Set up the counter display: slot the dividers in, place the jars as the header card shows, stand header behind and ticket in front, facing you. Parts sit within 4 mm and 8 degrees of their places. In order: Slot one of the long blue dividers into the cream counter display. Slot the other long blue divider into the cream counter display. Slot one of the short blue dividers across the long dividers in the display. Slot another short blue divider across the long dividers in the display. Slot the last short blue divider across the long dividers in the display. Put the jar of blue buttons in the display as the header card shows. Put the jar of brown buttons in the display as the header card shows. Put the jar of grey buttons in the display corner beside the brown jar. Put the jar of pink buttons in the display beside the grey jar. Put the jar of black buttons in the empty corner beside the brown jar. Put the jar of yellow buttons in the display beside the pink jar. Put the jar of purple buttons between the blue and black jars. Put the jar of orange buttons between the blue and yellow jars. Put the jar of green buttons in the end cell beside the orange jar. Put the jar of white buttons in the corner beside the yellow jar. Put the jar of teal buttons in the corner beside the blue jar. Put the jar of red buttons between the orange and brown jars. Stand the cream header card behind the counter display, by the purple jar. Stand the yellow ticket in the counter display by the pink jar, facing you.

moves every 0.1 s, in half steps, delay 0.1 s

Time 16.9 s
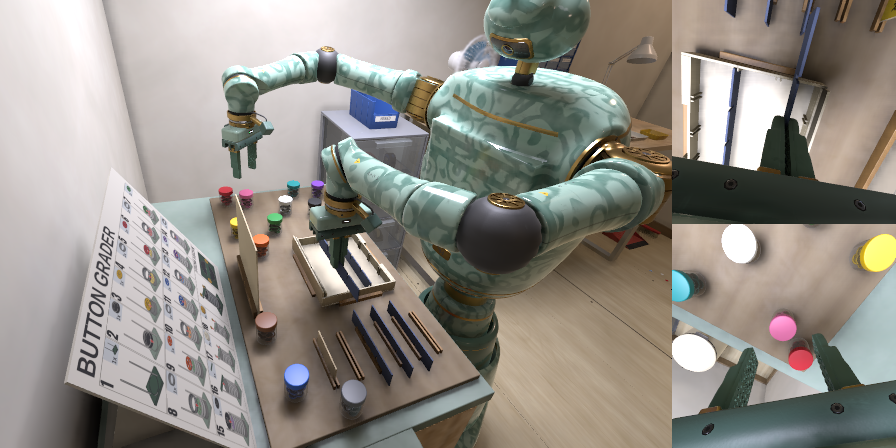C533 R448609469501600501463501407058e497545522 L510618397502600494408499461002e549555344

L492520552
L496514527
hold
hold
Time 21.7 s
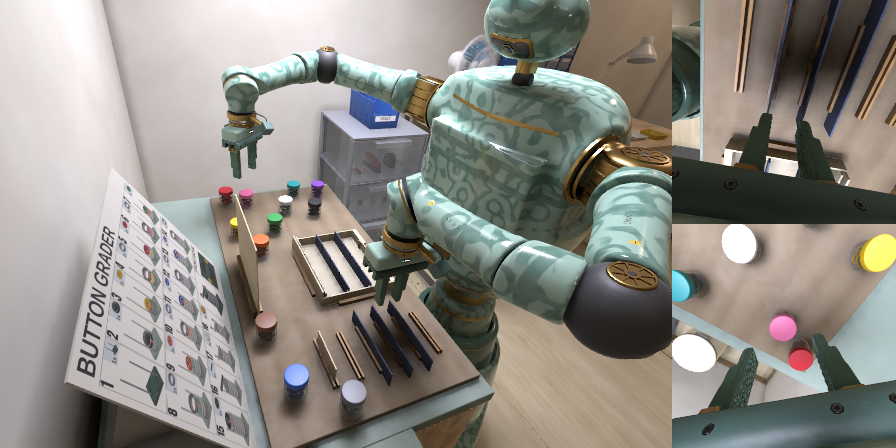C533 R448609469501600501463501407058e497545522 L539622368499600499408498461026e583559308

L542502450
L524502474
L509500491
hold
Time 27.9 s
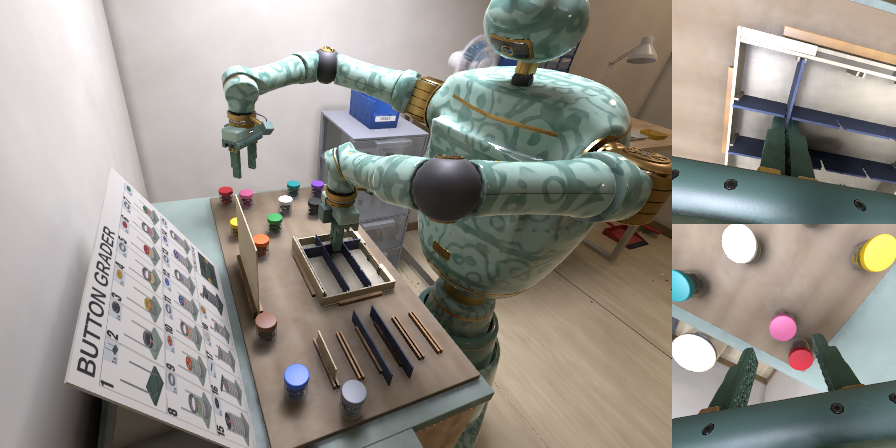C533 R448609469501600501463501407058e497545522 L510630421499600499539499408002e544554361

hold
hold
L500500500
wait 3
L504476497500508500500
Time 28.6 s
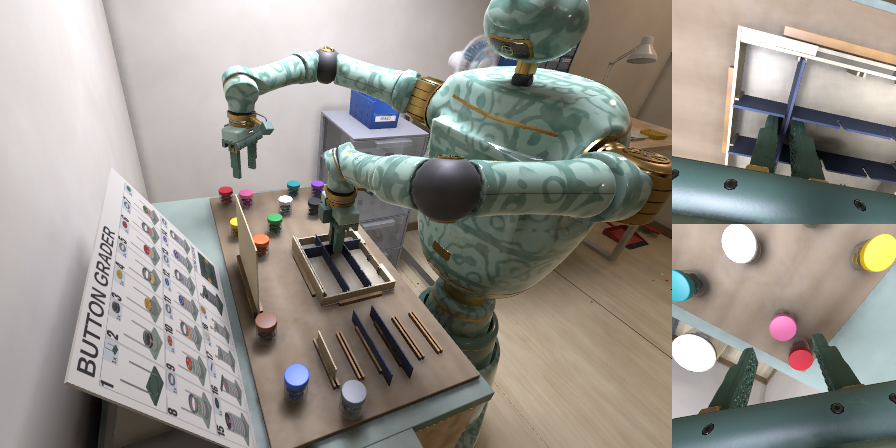C533 R448609469501600501463501407058e497545522 L510630421499600499539499408014e544554361

L505456489500520500500
L514450467500534500500
L524456443500544500506
L531470426500550500500
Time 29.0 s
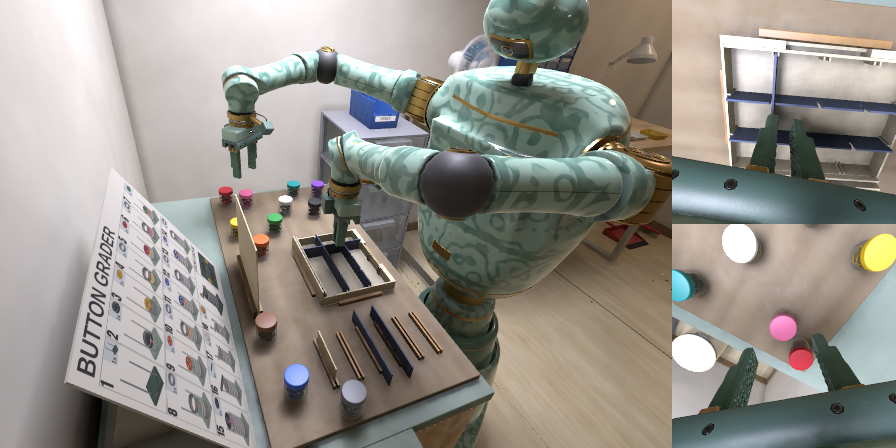C533 R448609469501600500463501407058e497545522 L513620414499600499517499401019e546548352

L532482420500552500507
L533492418498552499500
L533498418498554499500
L534500416499554497500
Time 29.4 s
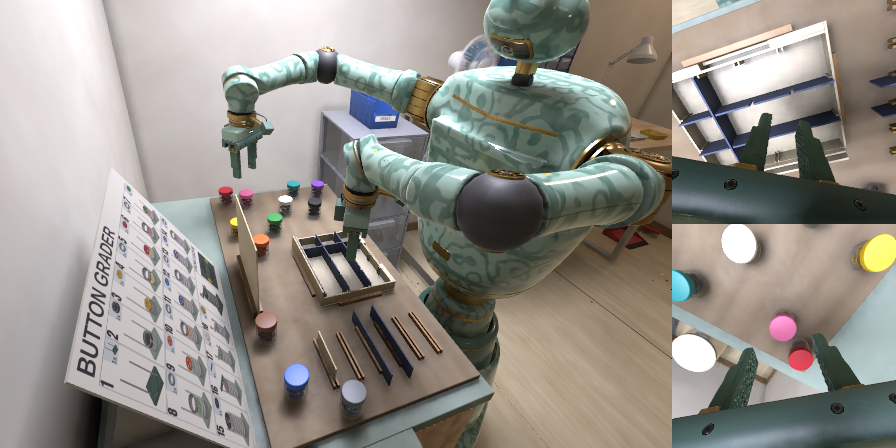C533 R448609469501600500463501407058e497545522 L520618397498600499477499403026e555549334

L536502417499552497500
L536500417498552499500
L533500418498552499500e563524435
L533502418498550499500
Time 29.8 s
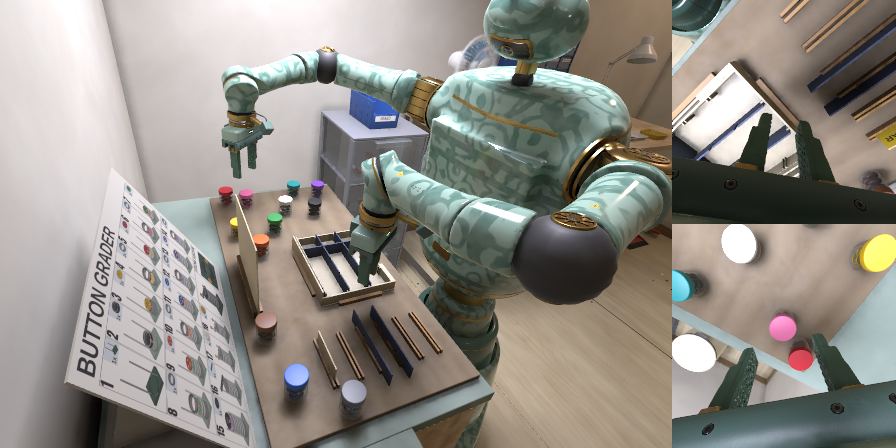C533 R448609469501600500463501407058e497545522 L527618379499600499442499419026e567554319

L533502418498550499500
L533502418500552500500
L531506422500550500500
L527516435498544499500
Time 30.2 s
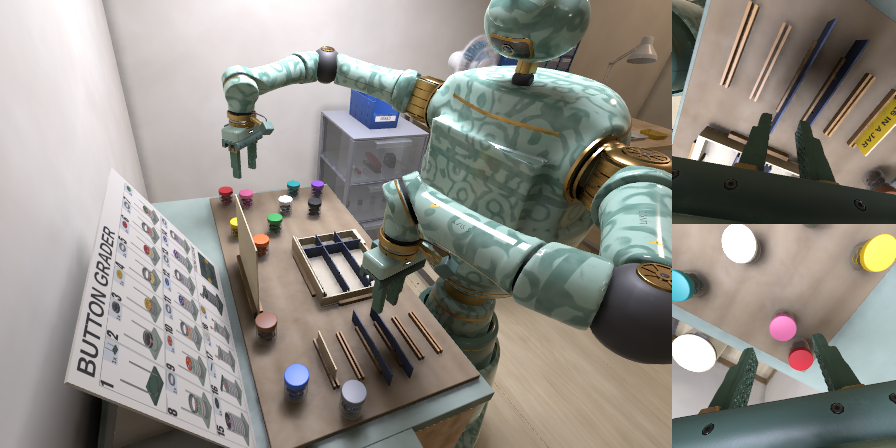C533 R448609469501600501463501407058e497545522 L534619361499600499416499446026e583558308

L519522456498534499500
L511516478498520499500
hold
hold
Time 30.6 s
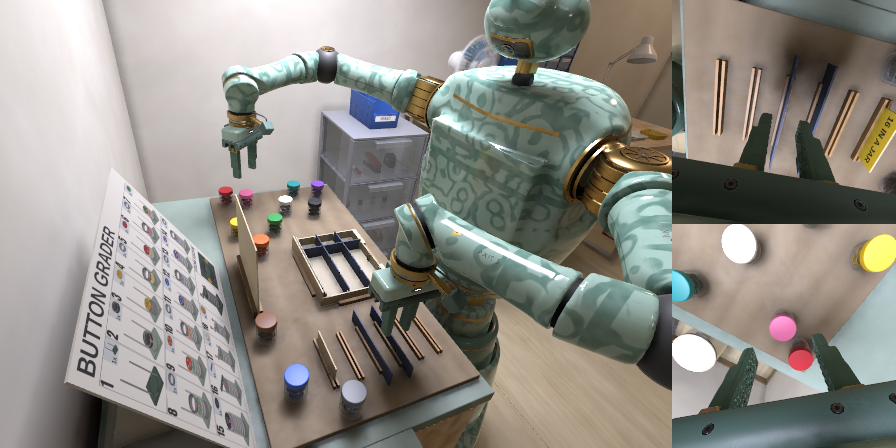C533 R448609469501600501463501407058e497545522 L537622355499600499408499461026e589561305

L500498500
L500500500
L501514503
L501528503502500501496
L501536503
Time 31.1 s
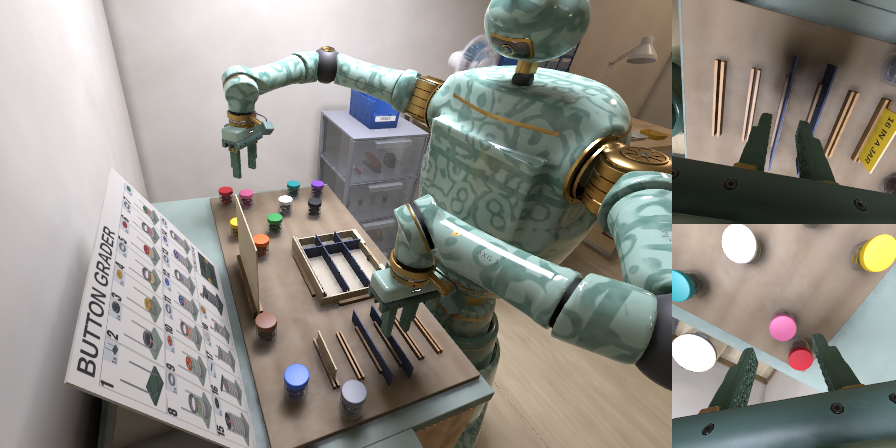C533 R448609469501600501463501407058e497545522 L537624356499600499408499461026e589563306

L502536501500500500491
L500526500
L500514500
hold
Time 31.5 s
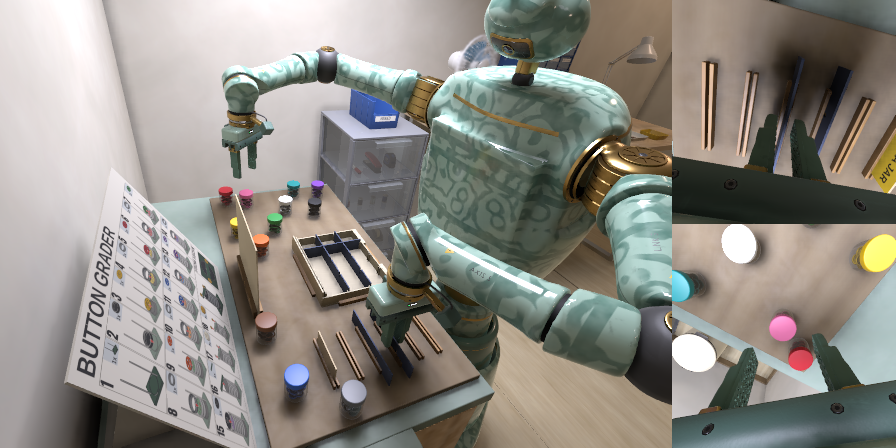C533 R448609469501600501463501407058e497545522 L537630355500600499408499461016e589566306

hold
L502498501500498500484
hold
L500500500500500500500
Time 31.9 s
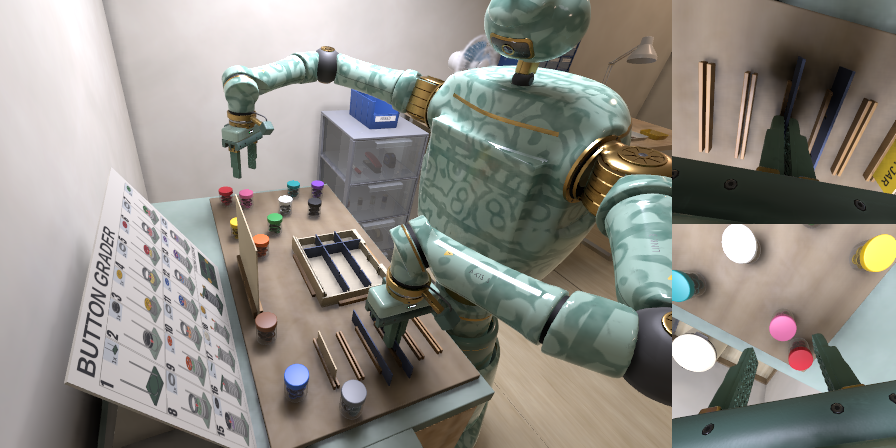C533 R448609469501600501463501407058e497545522 L537631356500600499408499461002e589567306

hold
hold
L500478500500498500506
L498456504500492500500
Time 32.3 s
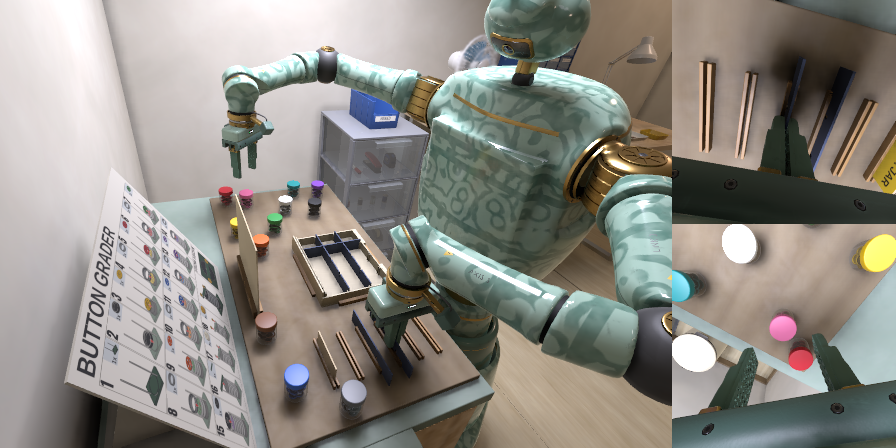C533 R448609469501600501463501407058e497545522 L537631356500600499408499461002e589566306

L491452522500476500500
L483462543500458500500
L479476557500450500500
L476486562500448500500
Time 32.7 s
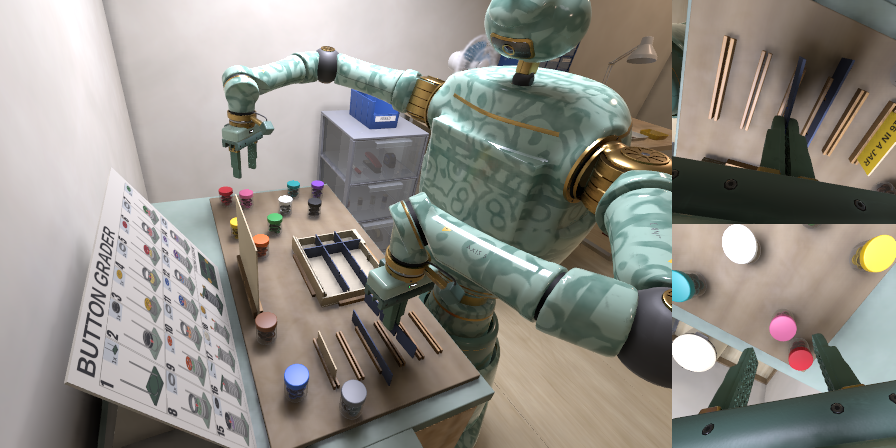C533 R449609469501600501463501407058e497545522 L535622360500600499416499445002e584560308

L476492564500448500500
L476494566500446500500
L476498566502446501500
L475500566502448501500e449492546
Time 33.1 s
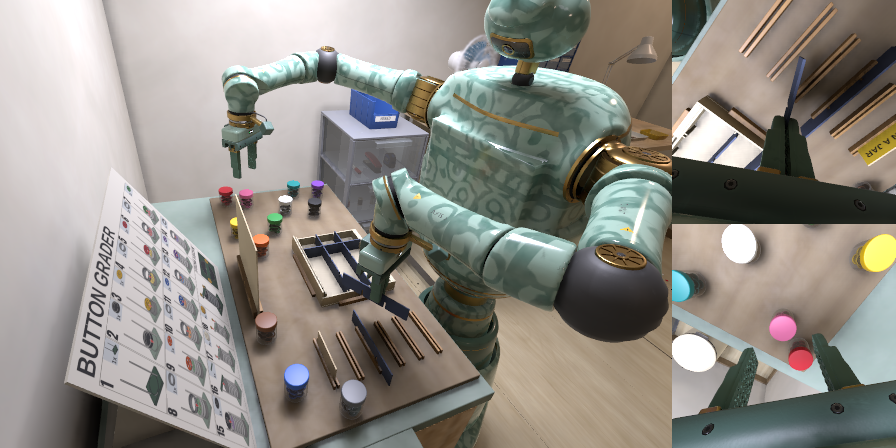C533 R448609469501600501463501407058e497545522 L529620376500600498449499414002e568554319

L475498566502448501500e451492550
L475498566500446500500e451488554
L475498566500446500500
L476500566501448503500
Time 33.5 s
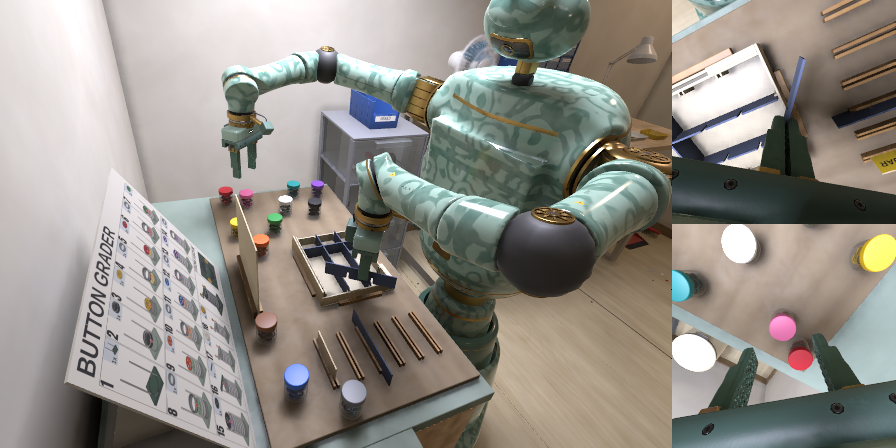C533 R448609469501600501463501407058e497545522 L523620390500600499487499401002e557552331

L476498566501448503500
L476498564502448501500
L478498558500452500500
L483500549500460500500
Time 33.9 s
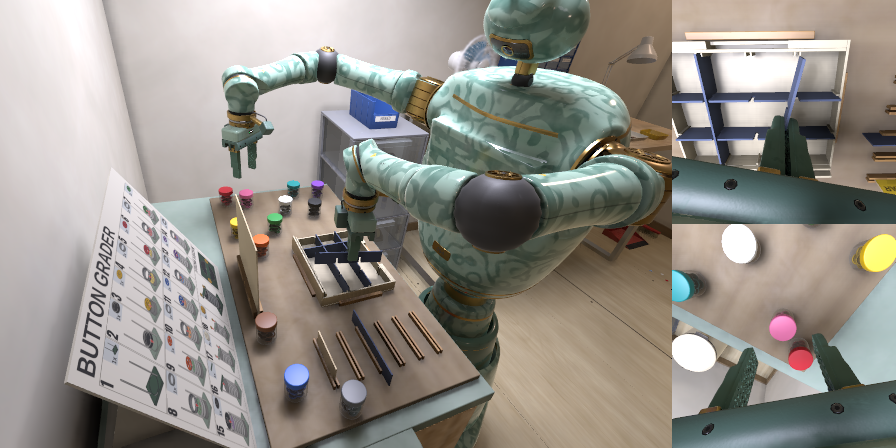C533 R448609469501600501463501407058e497545522 L517620405500600499526499403002e549548344

L489498528502478501500
L498498508502492501500
hold
L501500498
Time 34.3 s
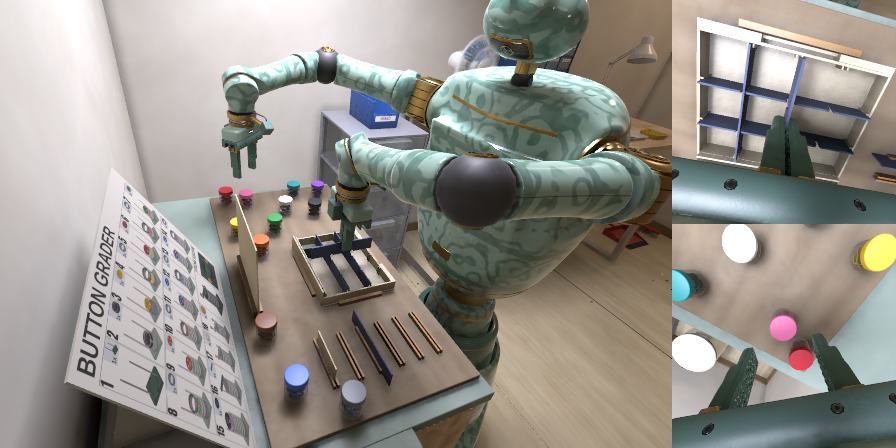C533 R448609469501600501463501407058e497545522 L516620410499600499540500408002e548547347

hold
L502504501
L503508499
L503510499
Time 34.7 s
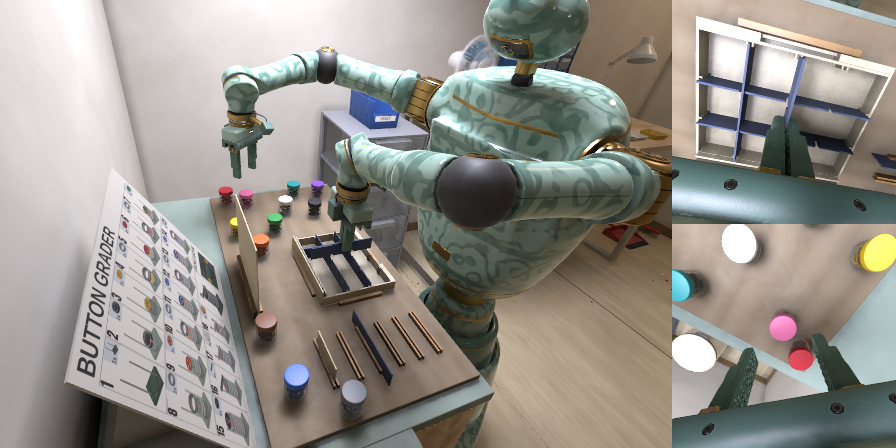C533 R448609469501600501463501407058e497545522 L515621410499600499539500408002e548548348

L501510498
L500510500
L498510499
L498510499
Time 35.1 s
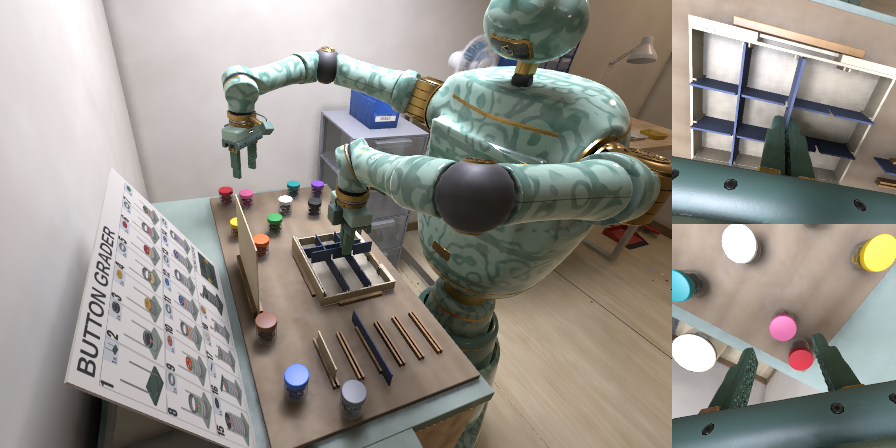C533 R448609469501600501463501407058e497545522 L515623409499600499539499408002e548550348

L500510500
L502516501
L502522501
L503522499
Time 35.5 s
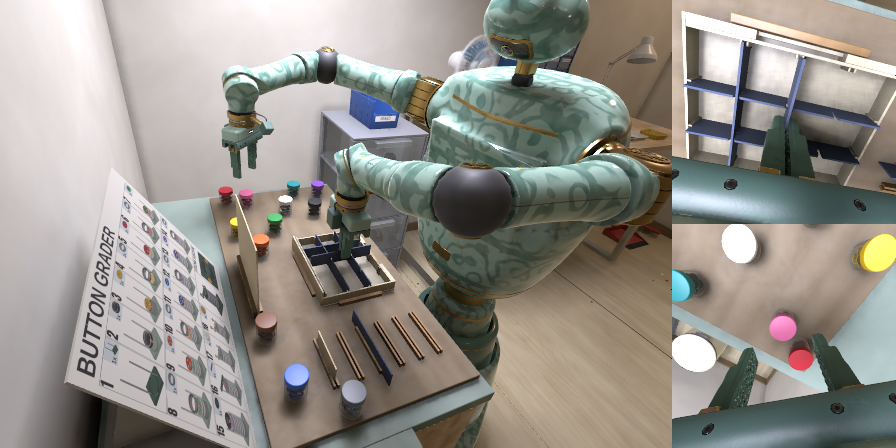C533 R448609469501600501463501407058e497545522 L515627409499600499539499408002e547552348

L503516499
L500508500
L500502500
hold
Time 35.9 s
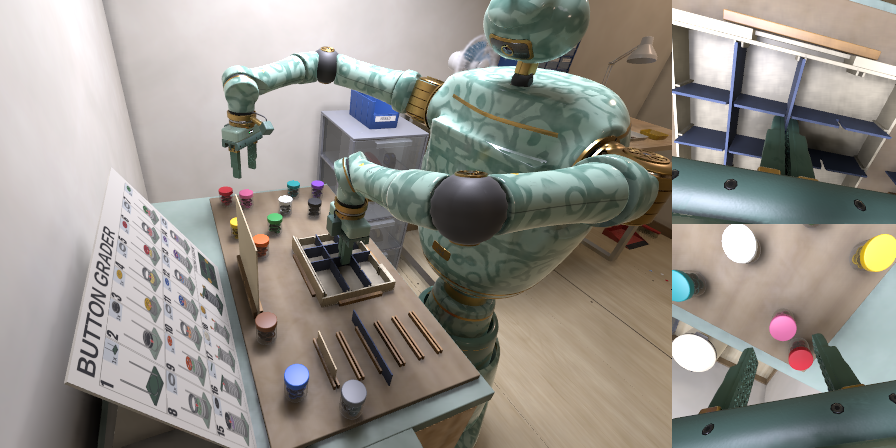C533 R448609469501600501463501407058e497545522 L515630409499600499539499408002e547554348

hold
hold
hold
L502498501
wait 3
L502498501500500500512
hold
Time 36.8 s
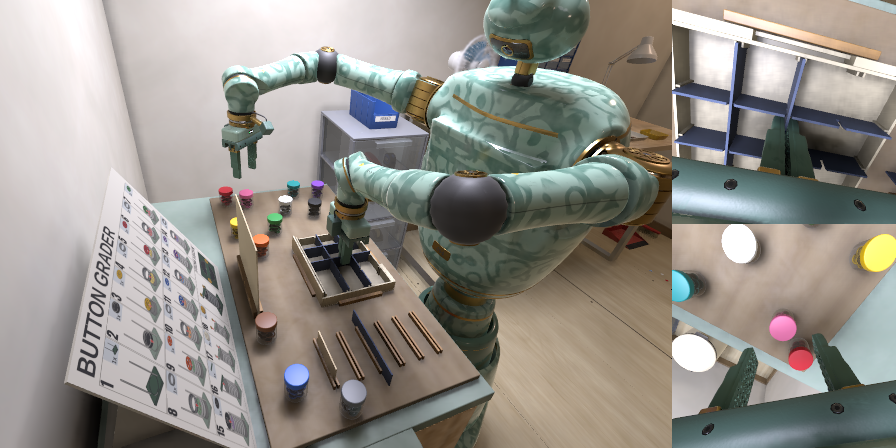C533 R448609469501600501463501407058e497545522 L515630409499600499539499408004e547553348

hold
hold
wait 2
L501478498500510500500
L504454493500520500500
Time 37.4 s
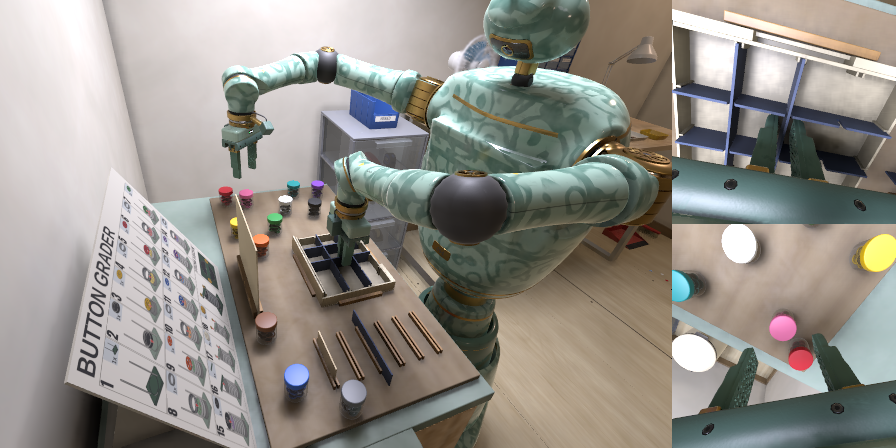C533 R448609469501600501463501407058e497545522 L516629409500600499538499408014e548552348

L506438478500534500500
L509434464500546500506
L513444446500550500500e527486449
L515460432498550499506
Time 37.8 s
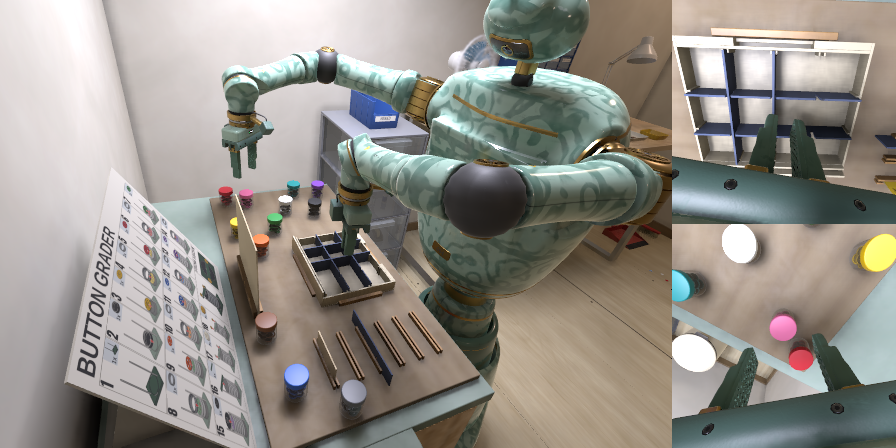C533 R448609469501600501463501407058e497545522 L517616404499600499511499401020e552547339

L517478424498552499500
L519490420500552500500
L519496420500550500500
L518498418498550499500
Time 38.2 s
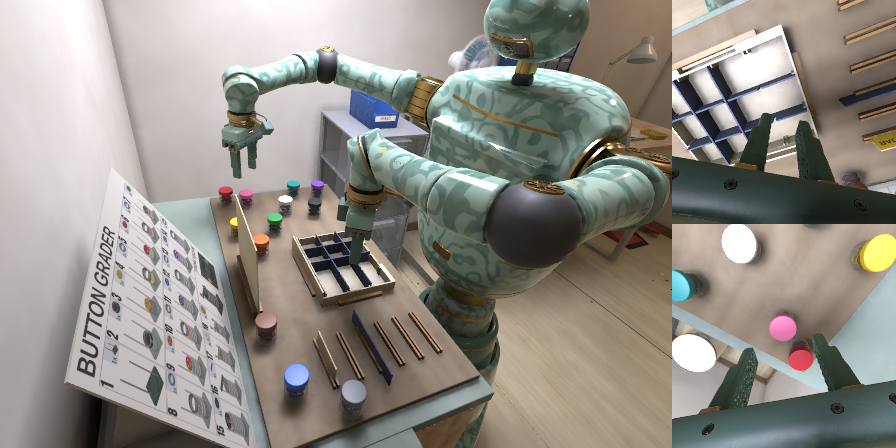C533 R448609469501600501463501407058e497545522 L520612387499600500472499404026e562549325

L517500419498552499500
L519500420498552499500
L520502418498552499500
L519506420500550500500
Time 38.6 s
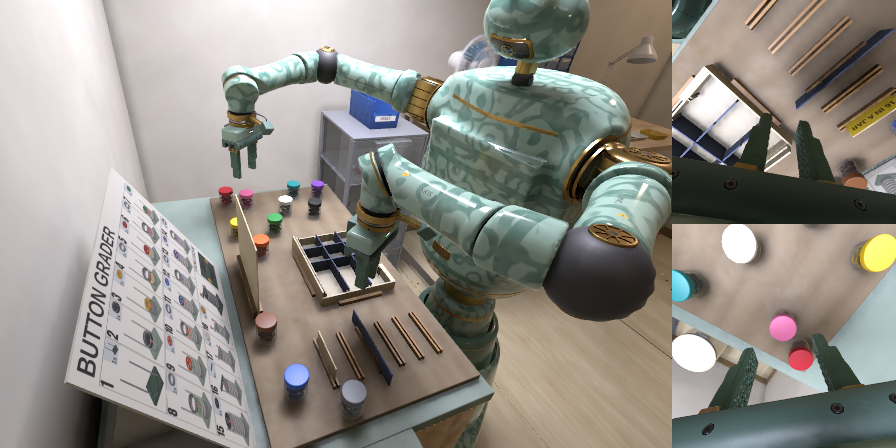C533 R448609469501600501463501407058e497545522 L524611369499600499438499421026e574553314

L517518424500550500500
L515530432498550499500e552544472
L509540453498544499500
L505544476497534501500
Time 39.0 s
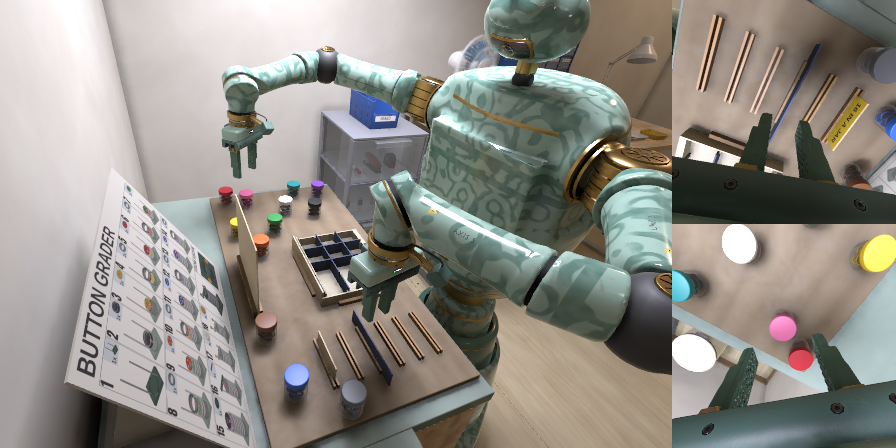C533 R448609469501600501463501407058e497545522 L528616354500600499414499450026e584562308

L502528492499520502500
hold
hold
hold
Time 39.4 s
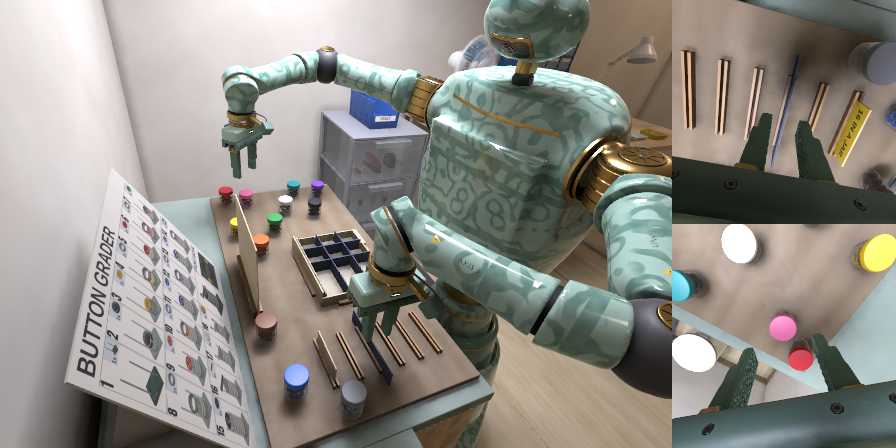C533 R448609469501600501463501407058e497545522 L528621352499600499408499461026e586565307

L500514500
L498530499500502500496
L498538499
L500536500500500500492
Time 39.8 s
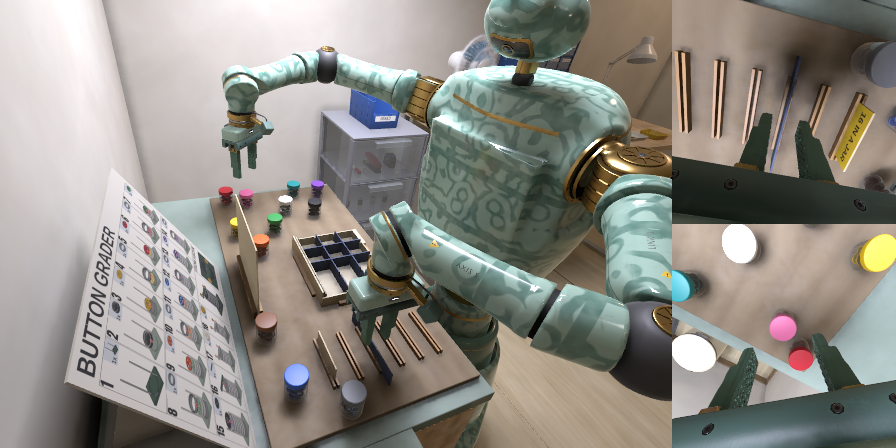C533 R448609469501600501463501407058e497545522 L528626351500600499408499462022e586569308

L502526501
L502512501
hold
L500500500
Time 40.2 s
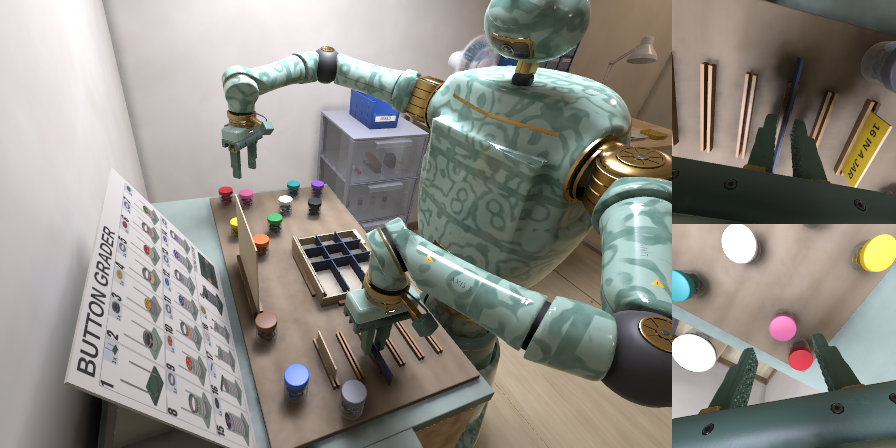C533 R448609469501600501463501407058e497545522 L528631351500600499408499462016e586571308

L500500500500500500484
hold
hold
hold
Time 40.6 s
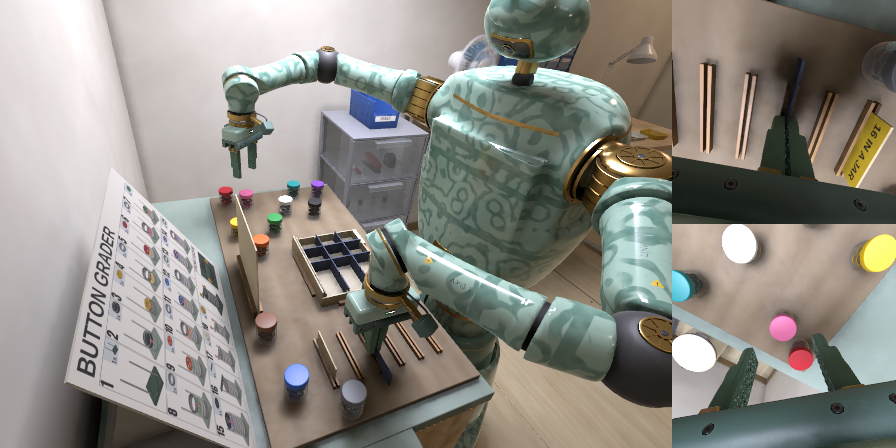C533 R448609469501600501463501407058e497545522 L528631351500600499408499461002e586571309

L501476503500488500500
L498454508500474500506
L496446522500458500500
L494448539499446502500
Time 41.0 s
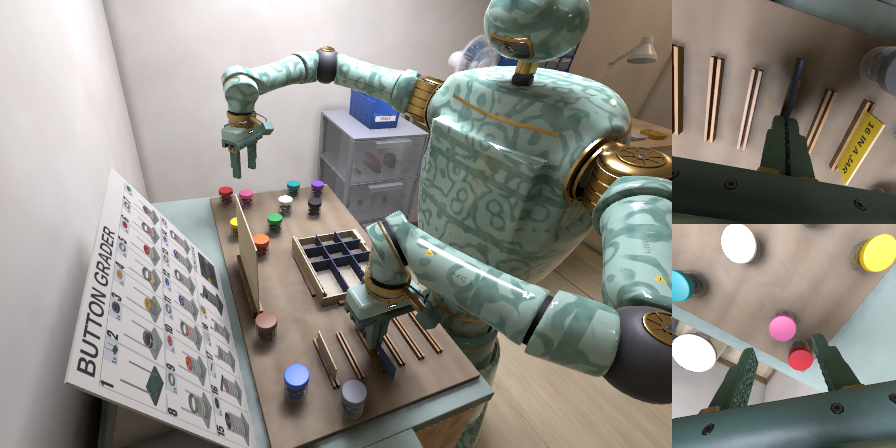C533 R448609469501600501463501407058e497545522 L527625353500600499414499450002e584565308

L494460553500444500500
L493472559501444498500
L491484564500442500500
L492490567500442500500
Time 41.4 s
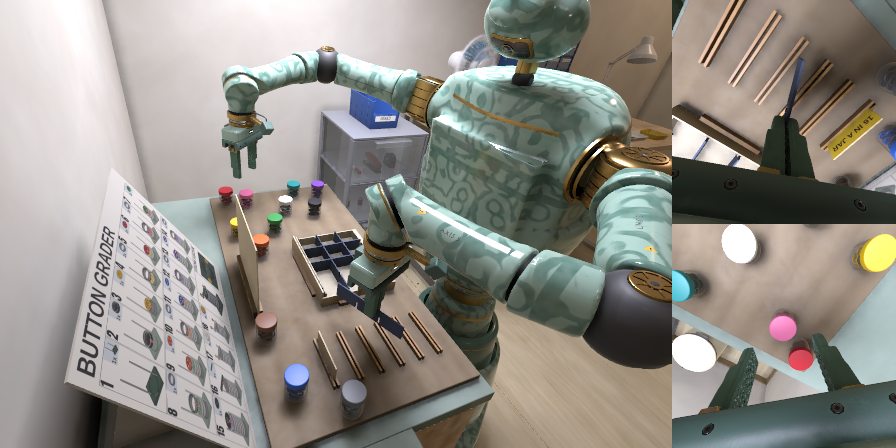C533 R448609469501600501463501407058e497545522 L526617364500600498442499418002e574557313

L492494567502442501500
L491498569502442501500
L491500569502444501500e455486542
L491498569500444500500e455486547
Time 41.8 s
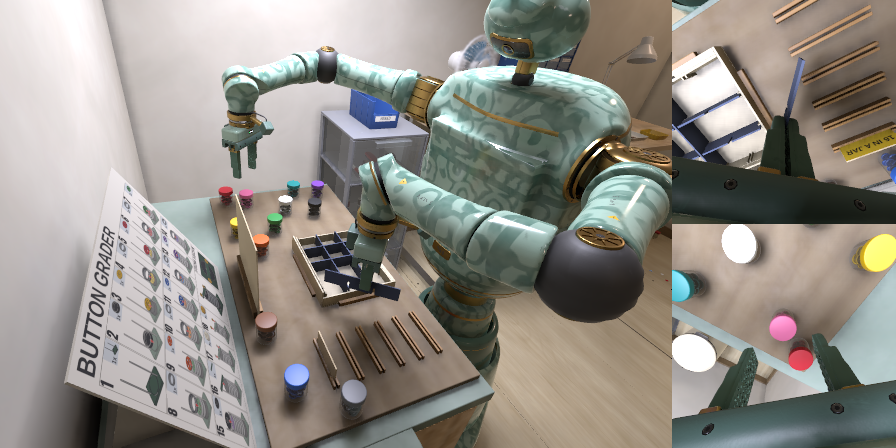C533 R448609469501600501463501407058e497545522 L524616379500600499482499402002e564552322

L492500567500442500500
L493506565502442501500
L492514556502448501500
L494520544502456501500
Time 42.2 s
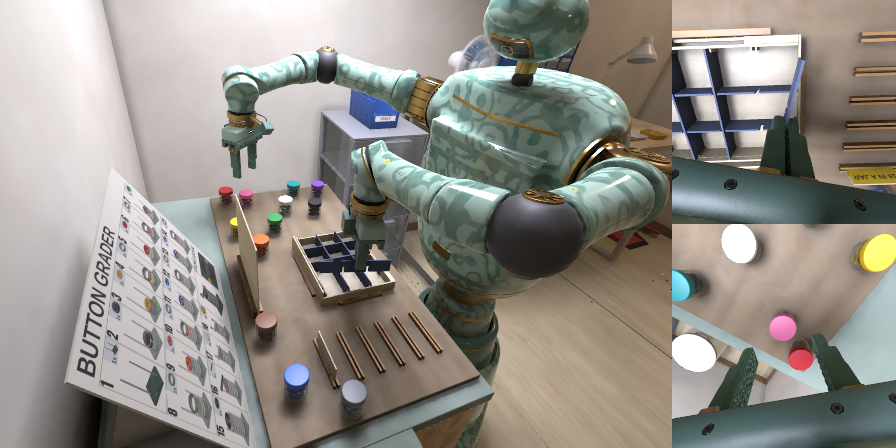C533 R448609469501600501463501407058e497545522 L522617394500600499524499403002e556549333

L498514523500474500500
L500504509
hold
hold
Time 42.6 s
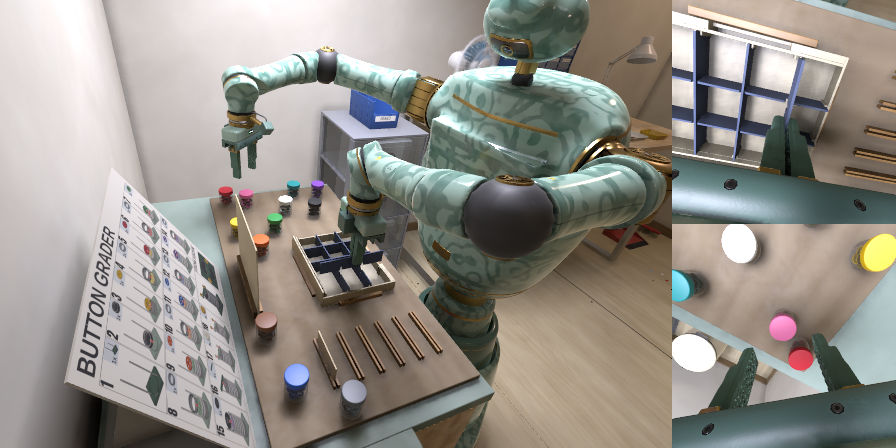C533 R448609469501600501463501407058e497545522 L521620398500600499540499408002e554549336

L502504501
L501510503
L501512503
L500510500
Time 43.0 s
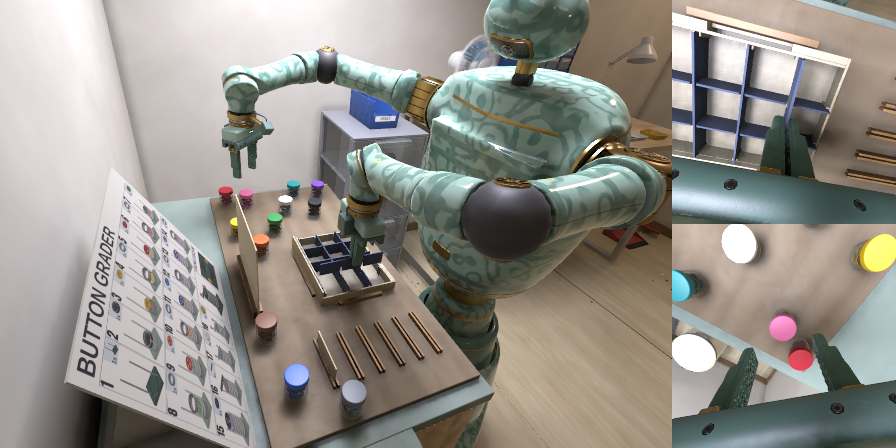C533 R448609469501600501463501407058e497545522 L521622399500600499539499408002e553550336

L499510497
L498510499
L498508499
L500508500
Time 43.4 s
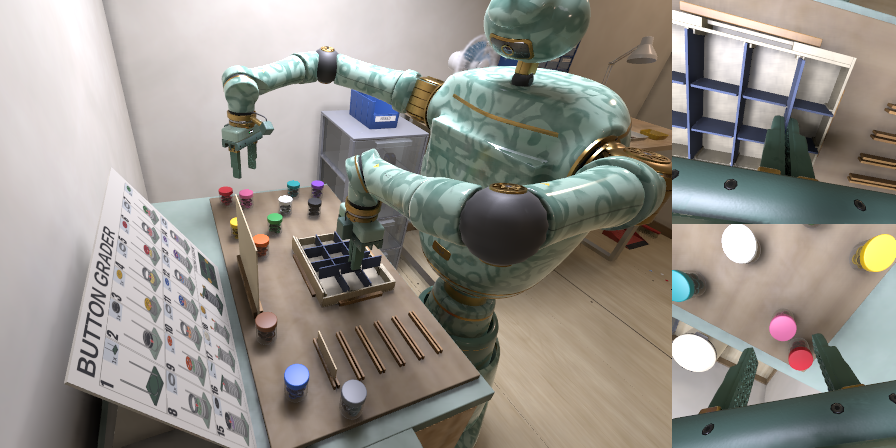C533 R448609469501600501463501407058e497545522 L520624398500600499539499408002e553552336

L502516501
L502524501
L502524501
L502516501
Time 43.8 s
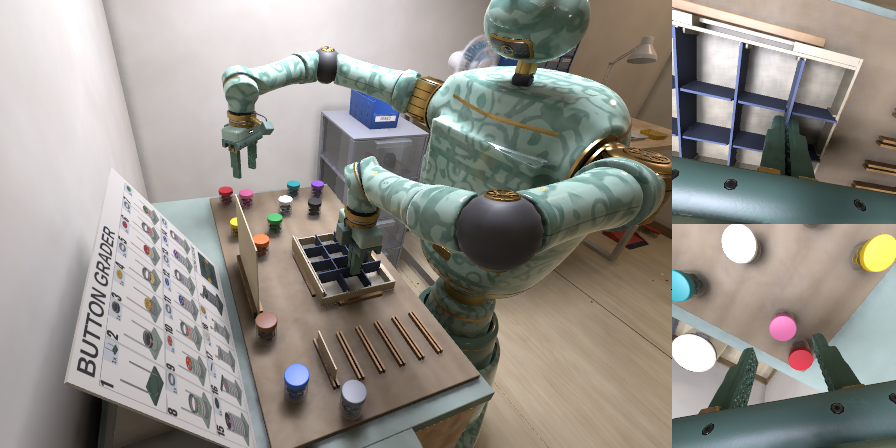C533 R448609469501600501463501407058e497545522 L520628398500600499539499408002e553555337

L502508501
hold
hold
hold
L500498500502498501512
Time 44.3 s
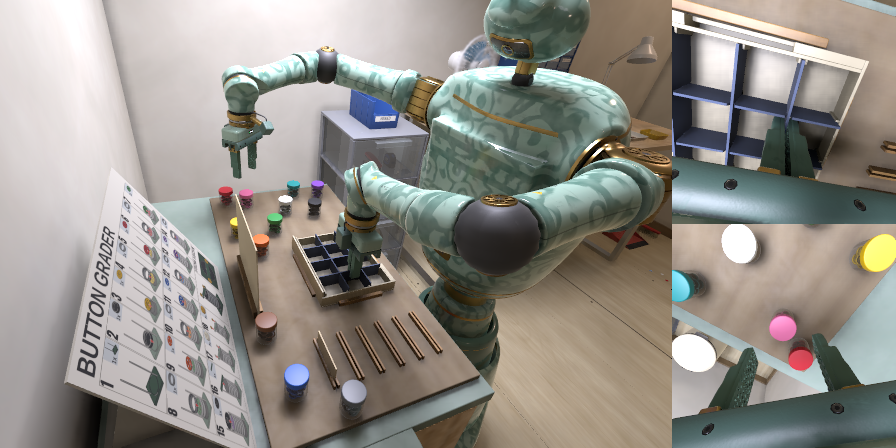C533 R448609469501600501463501407058e497545522 L521630398500600499539499408002e553556337

hold
L500500500500500500500
hold
hold
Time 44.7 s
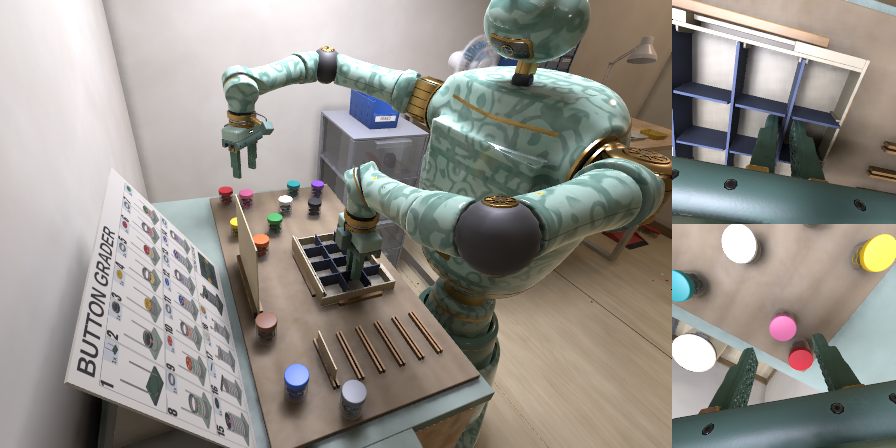C533 R448609469501600501463501407058e497545522 L520630398500600499540499408014e553556337

L503498499
hold
hold
hold
L499478497500504500500
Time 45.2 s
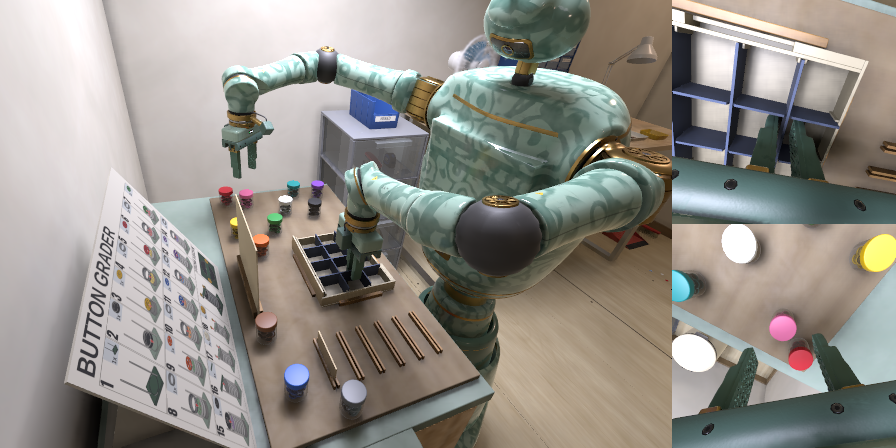C533 R448609469501600501463501407058e497545522 L521630398500600499540499408014e553556336

L496456489500510500500
L489448463500518500500
L480454437500526500511
L471470417500530500500e534504454
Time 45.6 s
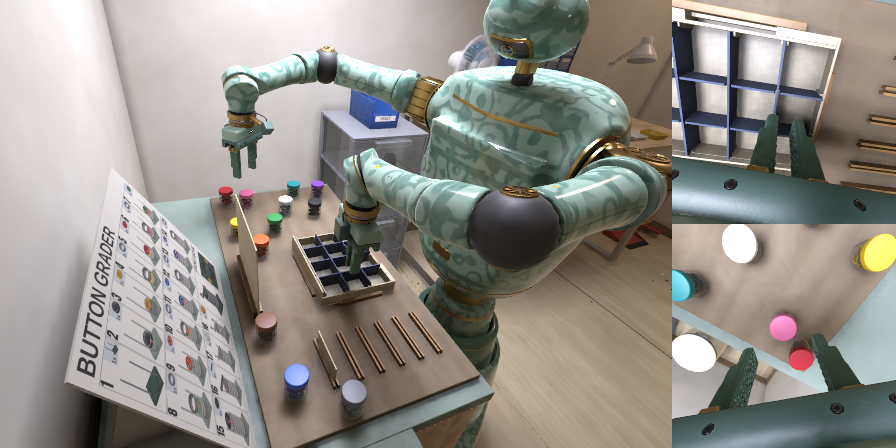C533 R448609469501600500463501407058e497545522 L518620390499600499528499404019e557550331

L467484408500530500517
L466494406500530500500
L468498406497530501511
L468498406497530501500
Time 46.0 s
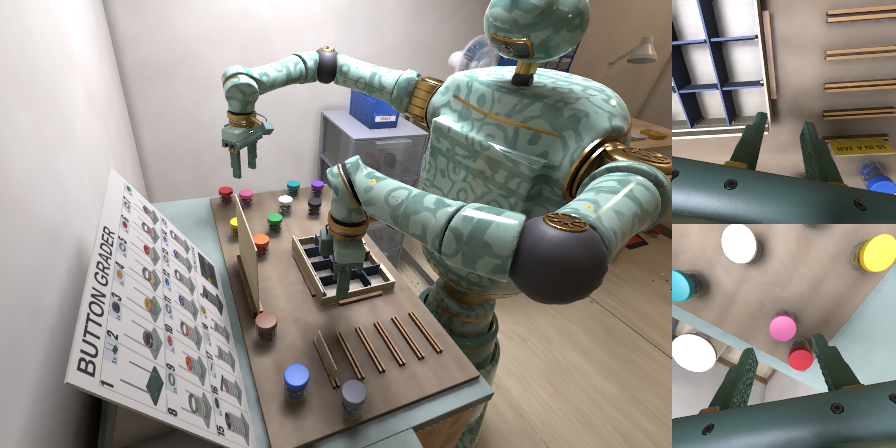C533 R448609469501600501463501407058e497545522 L511618373500600500508500400047e563553324

L468498406500530500511
L466498406500530500500
L466500406499530502500
L465500407499530502500
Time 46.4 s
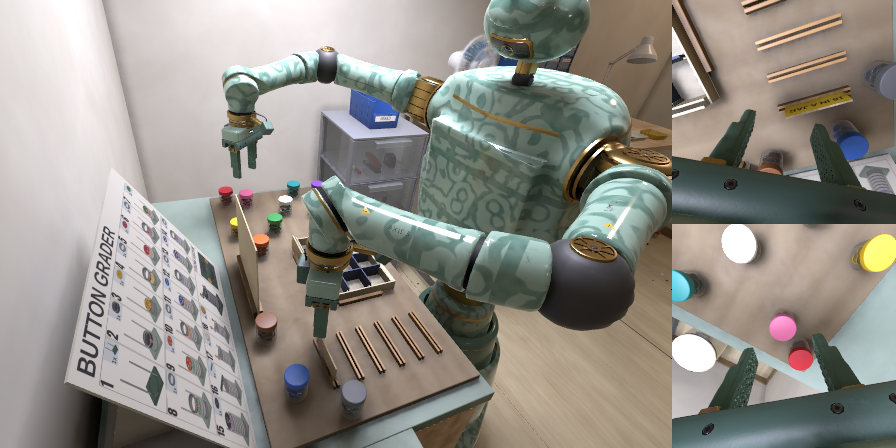C533 R448609469501600501463501407058e497545522 L503617349500600500482500402058e568558318

L466500410499530502500
L472500424497526501500
L481498444497518501500
L489498472
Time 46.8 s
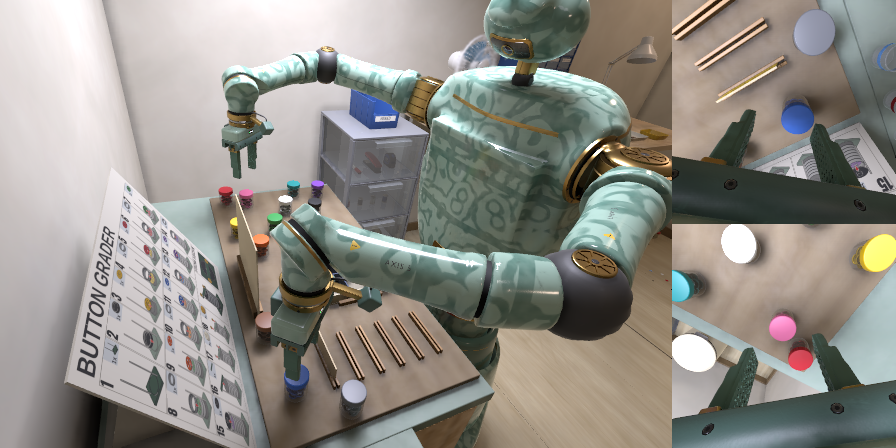C533 R448609469501600501463501407058e497545522 L497617333500600499464500407058e568560319

L497498492499502502500
hold
hold
L497512501
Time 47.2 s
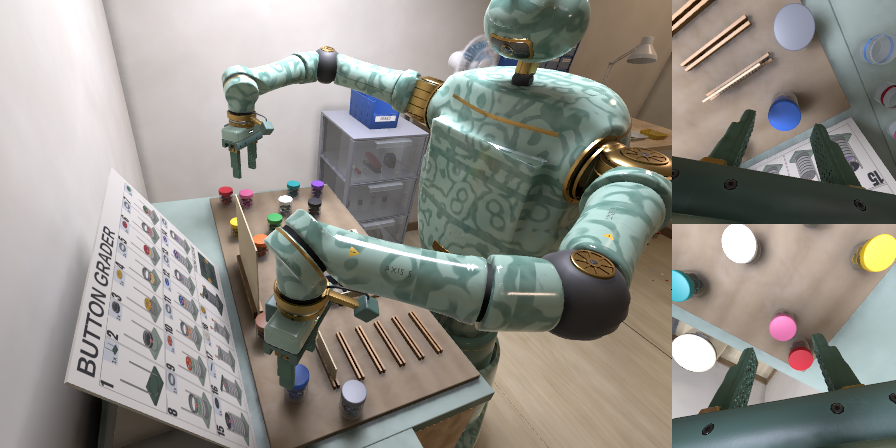C533 R448609469501600501463501407058e497545522 L497617332500600499463499407058e568560318

L497526501
L500528500
L500524500500500500491
L500516500
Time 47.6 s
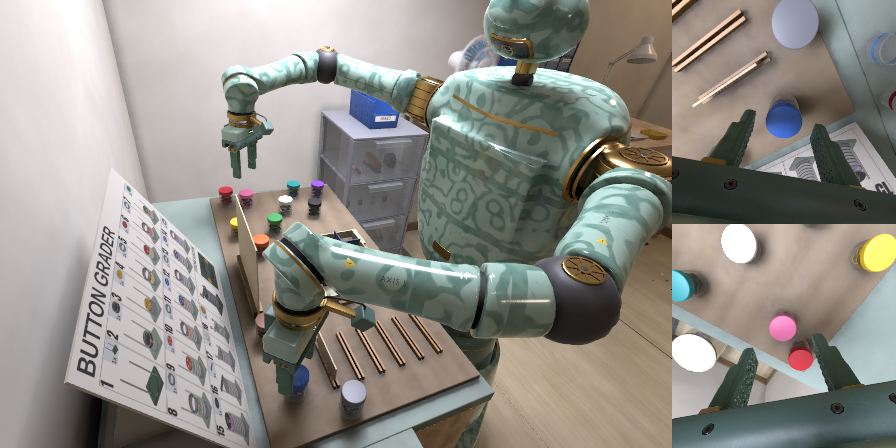C533 R448609469501600501463501407058e497545522 L496623331500600499463499407051e568563319

L501510503
L502506501
hold
hold
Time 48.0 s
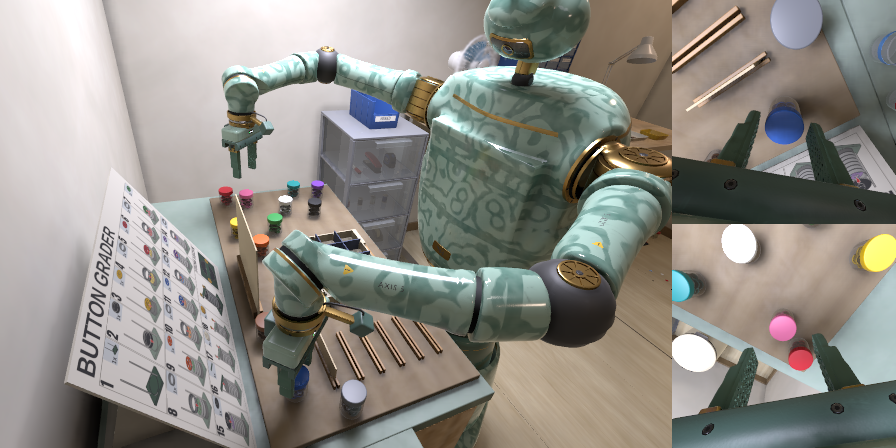C533 R448609469501600501463501407058e497545522 L496625332500600499463499407049e568564320

L500498500500500500486
hold
hold
L502498501500500500497
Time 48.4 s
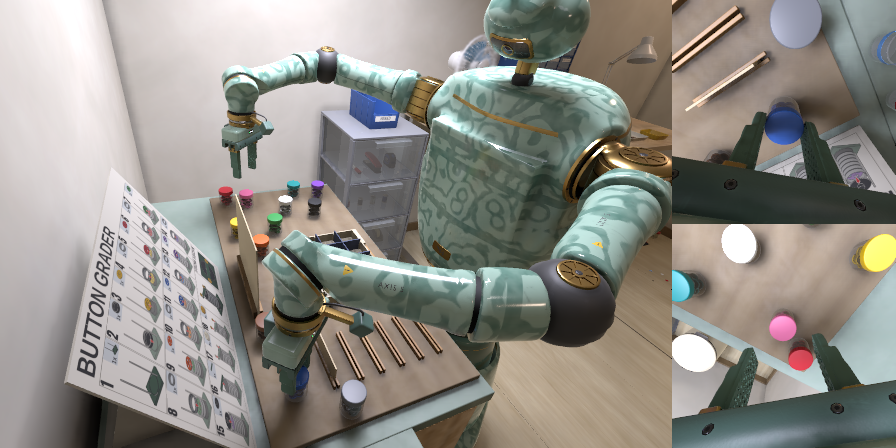C533 R448609469501600501463501407058e497545522 L496625332500600499463499407037e568564320

hold
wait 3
L501476503
L500454509
L502438532
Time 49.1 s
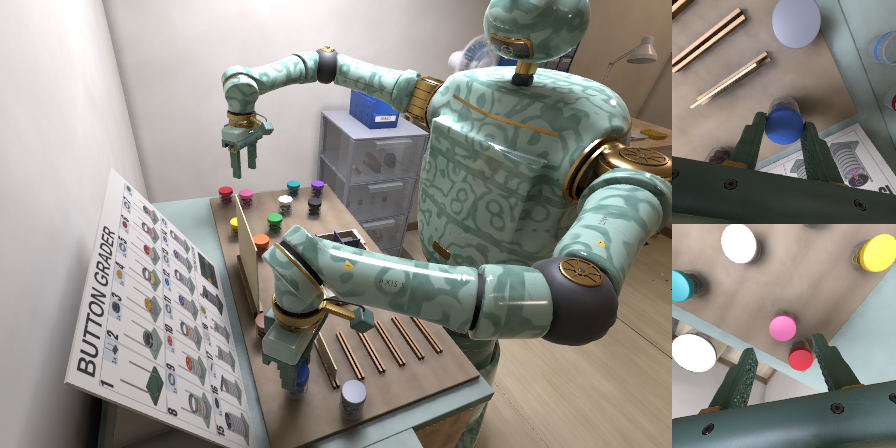C533 R448609469501600501463501407058e497545522 L496620332500600499463499407037e568562319

L505438558
L505452580
L506472592
L505486598
